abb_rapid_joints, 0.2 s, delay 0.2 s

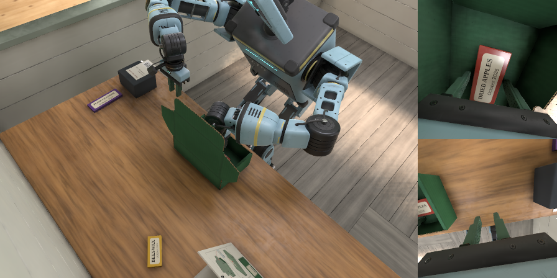R joints 145 31 -95 99 107 -93 65, 518 -126 125, 0 0 -100, 4 -100 0, 28. L joints 137 29 -102 96 98 -83 -23, 547 129 19, 0 1 -100, -100 -4 0, 74. Torso joints 257. Base. Camera 1018 525 939, -44 -40 -81, -73 67 7
T_ROB_R: MoveAbsJ [145.3,31.0,-94.7,98.6,107.1,-92.8,64.9], vmax, fine, tool0;
T_ROB_R: g_MoveTo 27.7;
T_ROB_L: MoveAbsJ [136.8,29.5,-102.1,95.7,98.4,-82.8,-22.8], vmax, fine, tool0;
T_ROB_L: g_MoveTo 74.0;
Set_torso [256.8];
Set_base [0.0,0.0,0.0];

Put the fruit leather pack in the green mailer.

T_ROB_R: MoveAbsJ [144.7,32.5,-94.8,96.6,106.3,-93.5,61.5], vmax, fine, tool0;
T_ROB_R: g_MoveTo 67.7;
T_ROB_L: MoveAbsJ [138.3,29.5,-100.7,95.4,99.9,-84.9,-23.0], vmax, fine, tool0;
